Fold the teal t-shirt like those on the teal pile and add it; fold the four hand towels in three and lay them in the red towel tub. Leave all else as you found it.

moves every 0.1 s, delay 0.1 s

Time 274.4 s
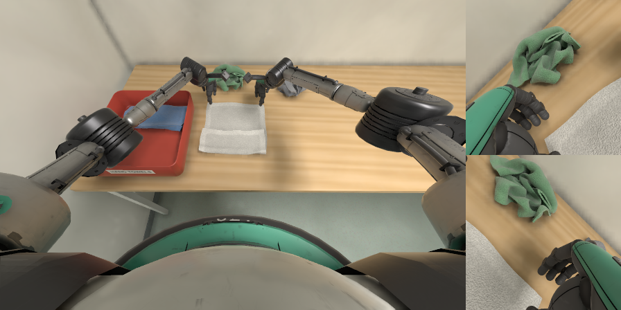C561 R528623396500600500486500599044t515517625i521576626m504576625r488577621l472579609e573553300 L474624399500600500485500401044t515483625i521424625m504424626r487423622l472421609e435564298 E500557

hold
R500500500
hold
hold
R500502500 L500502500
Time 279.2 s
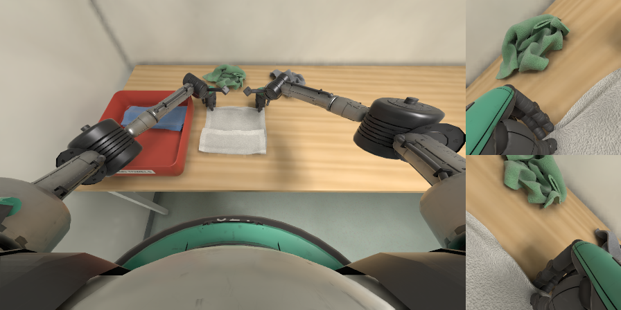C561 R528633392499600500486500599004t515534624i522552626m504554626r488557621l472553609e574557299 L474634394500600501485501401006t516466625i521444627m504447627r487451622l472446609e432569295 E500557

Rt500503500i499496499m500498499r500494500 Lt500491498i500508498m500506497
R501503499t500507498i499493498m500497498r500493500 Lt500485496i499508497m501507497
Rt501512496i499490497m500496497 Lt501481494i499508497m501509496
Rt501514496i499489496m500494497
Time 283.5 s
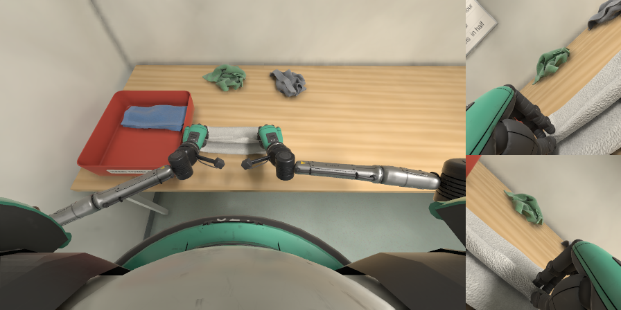C561 R526626341500588547486454588001t516536625i522552626m503553627r488547621l472549609e605565271 L470628341500589546485546412000t516464625i522448626m504449627r487453621l472451609e395581252 E500557

R500502500
hold
hold
R501500500497500500500t500510497i499493498m501497498r499503501l499503501 L500500500497500500500t500488496i499506497m500504497r500497501l499497501
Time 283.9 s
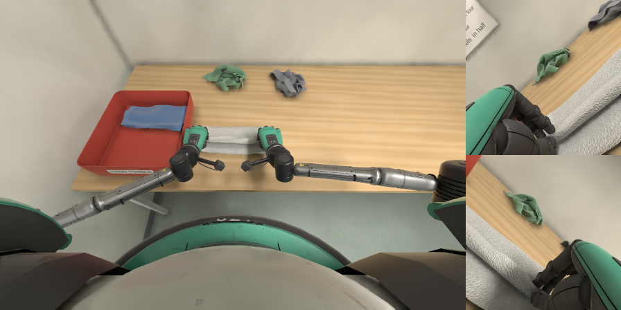C561 R526627341500588547486454587001t516536625i522552626m503553627r488547621l472549609e605565271 L470628341500588547485547413000t516464625i522448626m504449627r487453621l472451609e395582252 E500557

R501499501495500500500t500497500i500507501m500510500r499512502l497513502 L500499501494500500500t499502500i499492501m499490500r499488502l497488502
R500498501492500500500t499482500i500520501m500525501r499528501l498526501 L500498501491500500500t499518500i499478500m500477499r498472501l498475502
R500497500489500500500t499477500i499528499m500526499r500529501l501527500 L500497500489500500500t499525500i499477500m500474500r500471501l501470499
R500496500487500500500t500479500i499524498r501518499l502519499e502488509 L500496499488500500500i500484499m501483499r501482499l503478498
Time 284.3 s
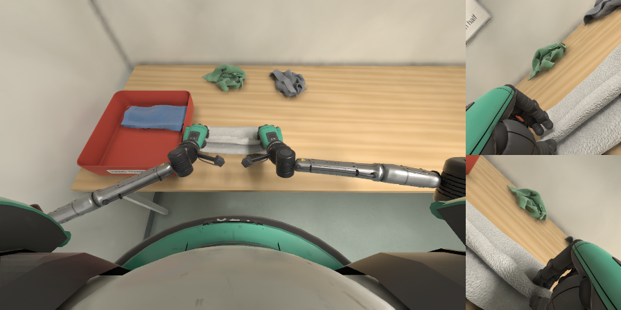C561 R526627341500592539486461591024t515527625i522563628m503569627r487566623l469568611e605564271 L470628341500592538486538409023t515472625i521434627m503434627r486434623l470433612e395581254 E500557

R500495500487500500500t500490499r501509498l501510499 L500494500488500500500i500489499m500490499r502491498
R499494500489499500500r500504499l502505499 L501494500489500500500m500495499r501496499l501496499
R499493500490499500500i500501500 L501493500490501500500
R499493500492500500500r500502500l501502499 L501493500492501500500r500498500
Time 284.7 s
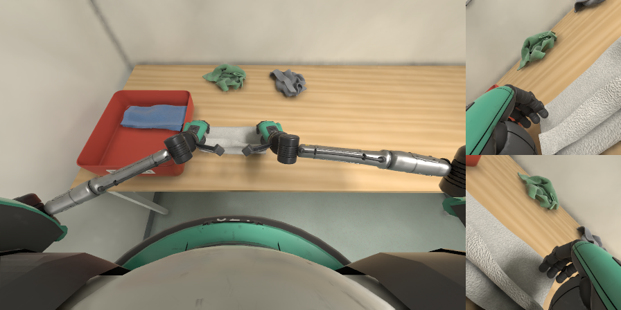C561 R526624340500598521485479597054t515512624i521582626m504581625r487581622l472583610e606558275 L470626340500598521485521403054t515488625i521419626m504419626r488419622l472416609e395578259 E500557

R499493500493500500500 L501493500493500500500e500494510
R499493499493499500500 L501493499493500500500
R499493500494499500500 L501493500494500500500
R499493500494500500500 L501493500494501500500
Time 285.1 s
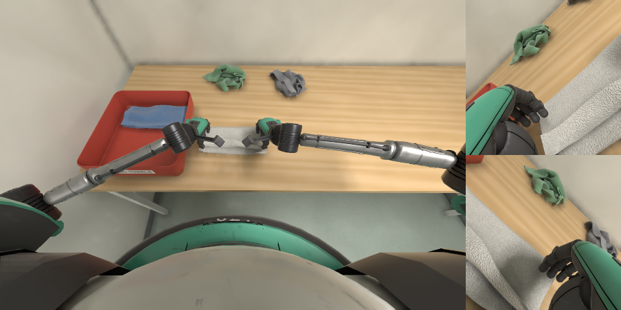C561 R525622340500599512485488598054t515512624i521582626m504581625r487582622l472584609e606556276 L471624340500599512485512402054t515488625i521419626m504419626r488418622l472416609e395577262 E500557

R499493500494500500500 L501493499494501500500
R499493500494500500500 L501493499494500500500
R499494500495500500500 L501494500495500500500
R499495500496500500500 L501495500496500500500
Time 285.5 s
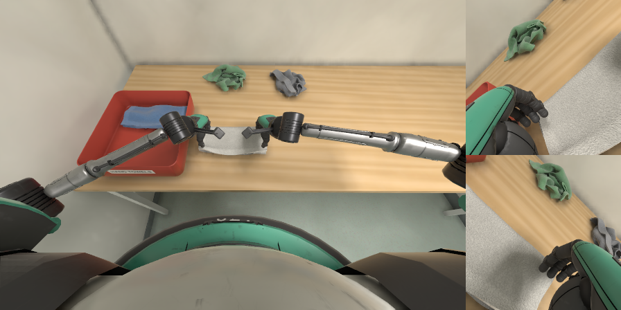C561 R525619339500600503485497599054t515512624i521582626m504581625r487582622l472584609e606554278 L471621339500600503484503401054t515488625i521419626m504418626r488418622l472416609e396575266 E500557

R500496500497500500500 L500496500497500500500
hold
hold
R500499500
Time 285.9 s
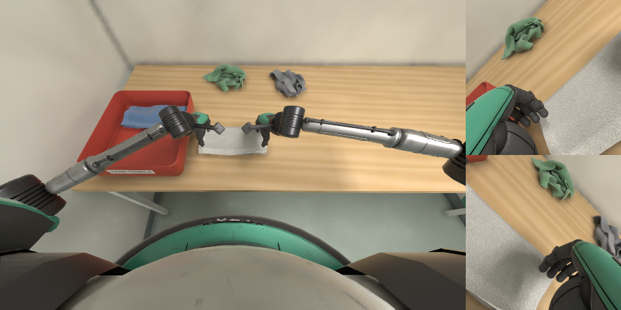C561 R525618339500600500485500599054t515512624i521582626m504581625r487582622l472584609e605553279 L471620339500600500484500401054t515488625i521419626m504418626r488418622l472416609e396575267 E500557

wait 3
R500501499t500501501i500499500r500499500l500499500 L500500498t500499500i500501500m500501500r500501500l500501500
R499501497500499500500 L501501497
R498503495501499500500t500501500 L502503494501501500500
R498505494502499500500 L503506491501502500500
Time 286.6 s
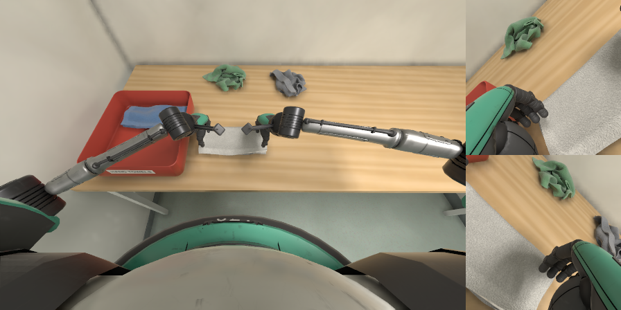C561 R524619339500600500484500599053t515513625i521581626m504581625r487581622l472583609e606553279 L472620338500600500484500401053t515487625i521420626m504419626r488419622l472417609e396575267 E500557

R498508493502498500500 L503509490502502500500
R498510494 L503511491502502500500
R499512495501498500500 L501513493
R499514496 L501514496501501500500
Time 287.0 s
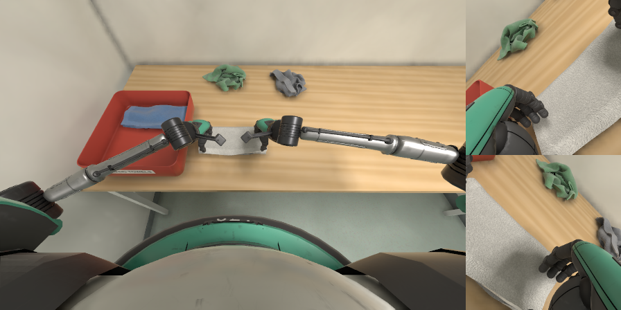C561 R524622336500600503482497598053t515513624i521581626m504581625r487581622l472583609e606555278 L473624334500600503481503402053t515487625i521420626m504419626r488419622l472417609e395576264 E500557

R500515498 L500515497
R500515498e497504501 L500515498
R500513499e497503501 L500514499
R500511499e497503501 L500512500
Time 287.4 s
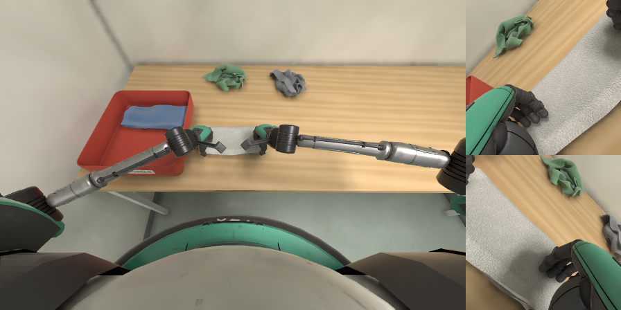C561 R523629335500600503481497598053t515513624i521581626m504581625r487581622l472583609e605558277 L473631333500600504480503402053t515487625i521420626m504419626r488419622l472417609e396578261 E500557

R500508499 L500508500
R500506500 L500505499
Rm500499500 L500503499
hold
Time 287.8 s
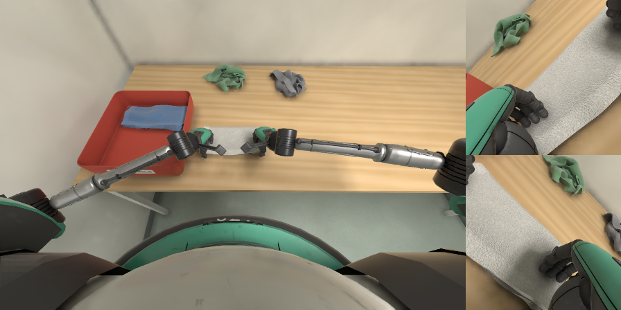C560 R523631336499600504481496598052t515513624i521581626m504581625r487581622l472583609e604558277 L473633333500600504480504402053t515487625i521420626m504419625r488419622l472417609e396579261 E500557

R500502499i501499499m501499500 Lm501500500
hold
Rt500503500i501497500m501497500r500497500l500497500 L500502500t500497500i500503500m501503500r500503500l500502500
R499502500t500505500i500495500m500495500r500495500l500494500 L500502501t500495500i500505500m500505500r500505500l500504500
R499502502r500495500 L500502502i500505500r500505500l500504500
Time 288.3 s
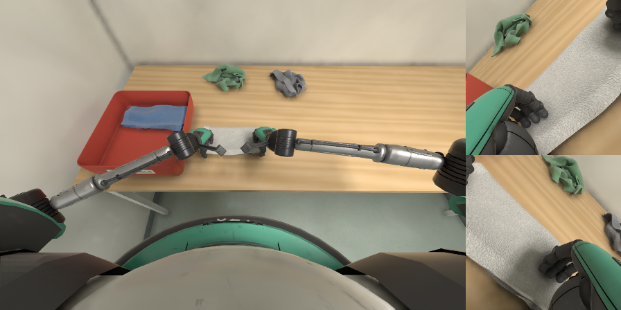C560 R523631336500600504481496598050t515514624i521580625m504579625r488580622l472581609e604558277 L473633334500600504481504402050t515486625i521421626m504420625r488420622l472418609e396579261 E500557

R499502502t500504500i500495500m500495500r500495500l500494500 L500502503t500495500i500506500m500505500r500505500l500504500
R500502502t500504500i500496500m500496500r500495500l500494500 L501502503t500496500i500506500m500505500r500505500l500504500
R500502503i500496500m500496500r500495500l500495500 L501502503t500496500i500506500m500505500r500505500l500504500
R500502503t500504500i500496500m500496500r500495500l500495500 L500502502t500496500i500506500m500504501r500505500l500505500
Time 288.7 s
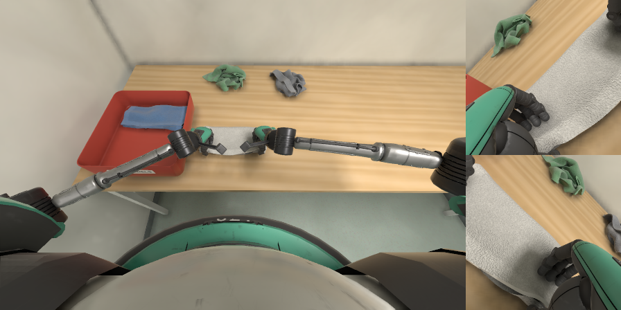C560 R523631337499600504481496598039t515520624i521574625m504573625r488573622l472573609e604559278 L473633335500600504480504402038t515480625i521427626m504427625r488427622l472424609e397579262 E500557

R500502503t500504500i500496500m500496500r500495500l500495500 L500502502t500495500i500506500m500504501r500505500l500505500
R500502503t500504500i500496500m500496500r500495500l500495500 L500502502t500495500i500507500m500505500r500505500l500505500
R500502503t500504500i500496500m500497501r500494500l500495500 L500503503t500495500i500507500m500506500r500506500l500505500
R500502503t499505500m500497501r500494500l500495500 L500503503t500495500i500508500m500506500r500506500l500505500
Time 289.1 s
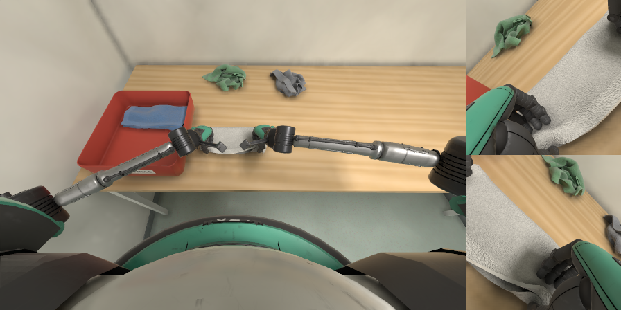C560 R523631338499600504481496598031t516523624i521569625m504569624r488568622l472567609e603559278 L473633336500600504480504402029t515476625i521432626m504431625r488432622l472430609e397579263 E500557

R500502503t499505500i500497501m500496501r500494500l500495500 L500503503t500494500i500508499m500505500r500506500l500505500
R500502503t499506500i500497501m500496501r500494500l500495500 L500503502t500494500i500508499m500506500r500506500l500506500
R500502503t499506499i500496500m500495500r500494500l501495500 L500503502t500493499i500508499m500506500r500506500l500506500
R500502504t499507500i500494500m500495500r500494500l501495500 L500503503t499493499i500507499r500506500l500506500
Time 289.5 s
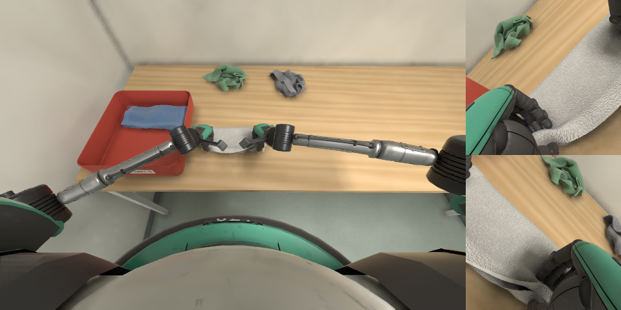C560 R522631339499600504481496598024t516526625i521565626m504565626r488561622l472561609e603559279 L474633338500600504480504402017t516471625i521440626m504437626r488439622l472437609e398579264 E500557

R500503504t499507499m500495500r500494499l500495500 L500503503t499494500i500507500m500506500r500506499l501506500
R500503504t499507499i500495500m500495500r500494499l500495500 L500503503t499495500i500507500m500505500r500506499l501506500
R500503503t499503499i500494500m500495500r500494500l500495500 L500503503t500493499i500507499m500505500r500506499l500506500
R500503503i500494500m500495500r500495500l500495500 L500503503t500497499i500508498m500506500r500505500l500506500
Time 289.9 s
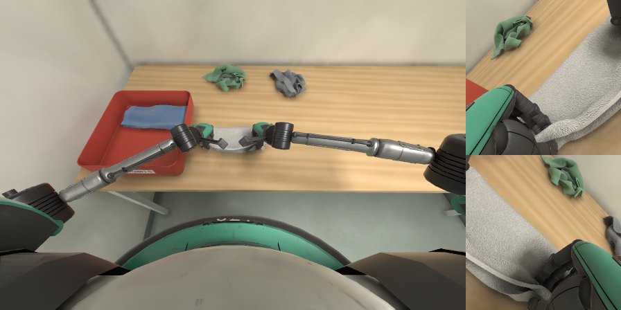C560 R522631341499600504481496598016t516528625i521560626m504559625r487554621l472555609e602559280 L474633339500600504480504402009t515469626i521446627m504443626r488445622l473444609e399579264 E500557

R501503503i500494500m500494500r500495500l500495500 Li500504499m500506500r500505500l500506500
Ri500493499m500494500r500495500 Lm500506499r500506500
Ri500493499m500494500 Lm500507499
Ri500495499m500493499 L500504500t500488497i500505498m500502498
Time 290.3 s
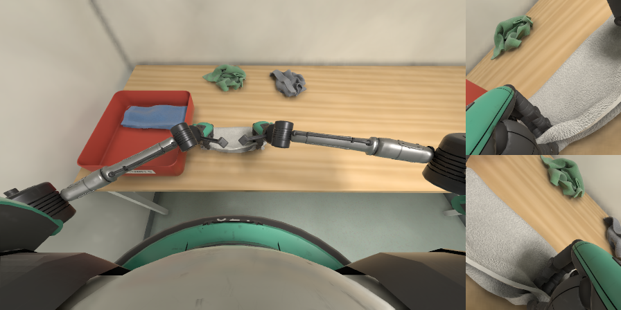C560 R522631342499600504481496598015t516524626i521554626m504554626r487548622l472549609e602559280 L474633340500600504480504402008t516472626i521449626m504449626r487451622l472451610e399579265 E500557

Rt499512498m500498499 Lt500483496i499507497m501503498
R501504499t500517497i500493498m500497498 Lt501480495i499509497m501503498
Rt500521495i499491497m501496497
Rt500520495m501495498 L499503500
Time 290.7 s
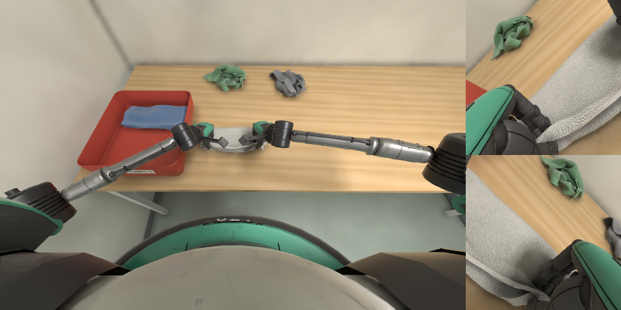C560 R522631342499600504481496598012t516526626i521553626m504553626r487547622l472549609e602559280 L474633340500600504480504402006t516470626i521449626m504448626r487452622l472451610e399579265 E500557

Rt500519495i499490496
Rm500495498 Lm500504498
R501503500
R501500500 L499500501
R501496501 L499495501
R502490503i499491497 L499490503e497495505
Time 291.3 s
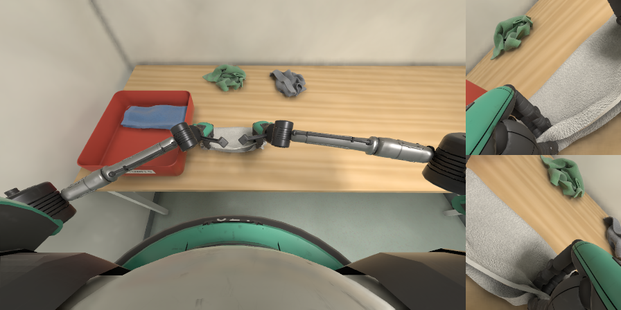C560 R522631342499600503481497598010t516528625i521552626m504552626r487547622l472549609e602559280 L474633340500600504480504402006t516470626i521449626m504449626r487452622l472451610e399579265 E500557

R502485505 L499485504
R501482504 L499481504
R501482504t500518495 L499482503
R501485503 L499485503
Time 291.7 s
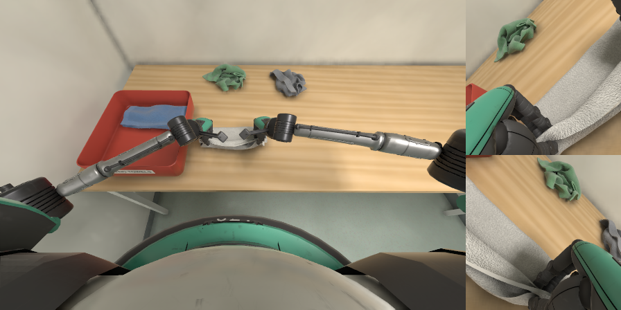C561 R522625343500600503481497598008t516529625i521552626m504552625r487547622l472549609e603556280 L474627341500600504481503402006t516470626i521449626m504449626r487452622l472451610e398577267 E500557

R500489502 L499489502
R500494501
Rm500495498 L500498501
hold
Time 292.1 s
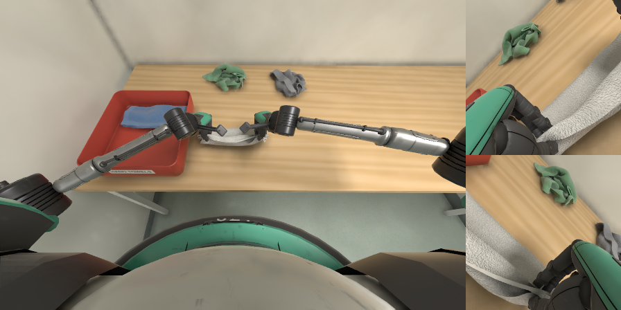C561 R523620344500600503481497598008t516529625i521552626m504552625r487547622l472549609e603555281 L474622342500600504480504402006t516470626i521449626m504449626r487452622l472451610e398576268 E500557

hold
Ri500490496 L499499500
R500496501 L499496500
R500490502e501493503 L500490502
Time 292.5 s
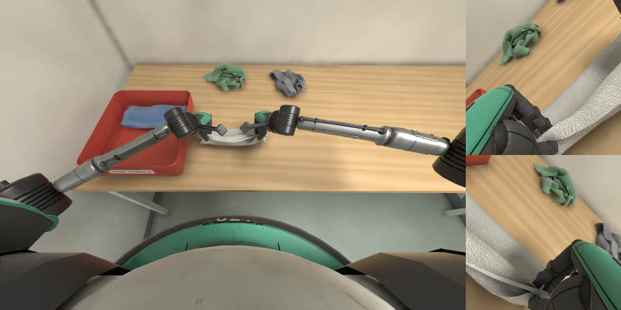C561 R523620344500600503481497598007t516529625i522552626m503551625r487547622l472549609e603555281 L473622342500600504480503402006t516470626i521449626m504449626r487452622l472451610e398576268 E500557

R500481503i498491497 L500481504
R500473505 L500472505
R500465507 L499465506
R499460508 L498461508
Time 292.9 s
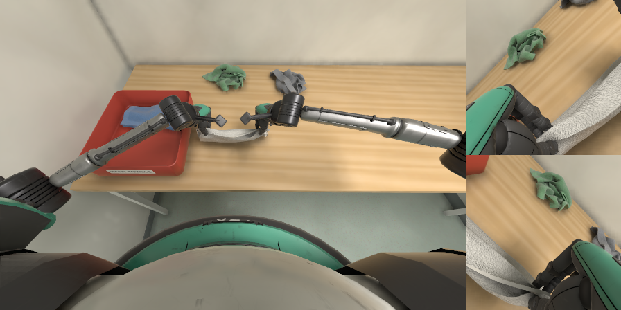C561 R523611346500600503481497598007t516529625i521552626m503551625r487547622l472549609e604551282 L473613344500600504481504402005t516469626i521449626m504449626r487452622l472451610e398574270 E500557

R498459507i499491497 L497459508e499486514
R497459507501500500500 L495459507
R493460507 L491459507501500500500
R488462507501500500500e491486513 L487461506
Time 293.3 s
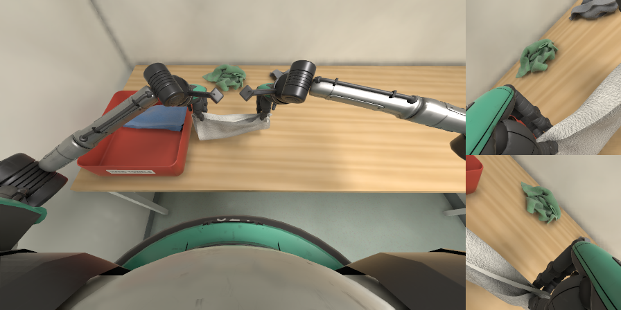C561 R521593349499600504481496598007t516529625i521552626m503551625r487547622l472549609e603545285 L471594348500600504480504402005t516469626i521449626m504449626r487452622l472451610e397568276 E500557

R481464507502500499500e486486517 L480464506502500500500
R474468506 L474469505
R466479503501500500500m501495498 L466479503502500500500
R461489502 L461489502t500482495
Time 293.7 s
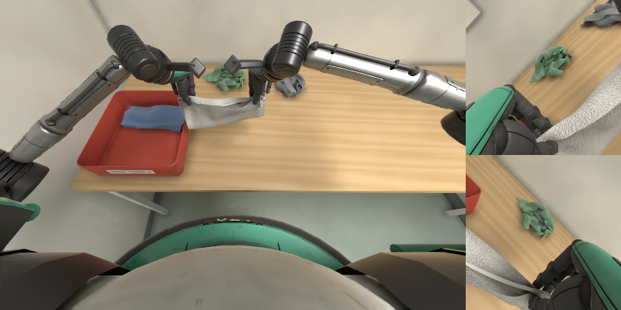C561 R513581352500600506481494598007t516529625i521552626m503551626r487547622l472549609e598541290 L463582350500600506480506402005t516469626i521449626m504449626r487452622l472451610e393564276 E500557

R458496500 L458496501
R458498500e464498520 L457498500
R458499500 L457499500
R458499500 L458499500
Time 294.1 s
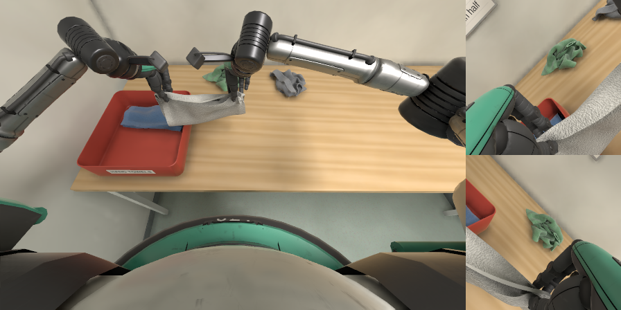C561 R495579352500600506481494598007t516529625i521552626m504551626r487547622l472549609e585541299 L446580350500600507480507402005t516469626i521449626m504449626r487452622l472451610e383557267 E500557

R458499500 L458498500
R459499500 L458499500
R458499500 L458499500
R458499500e461497506 L458499500
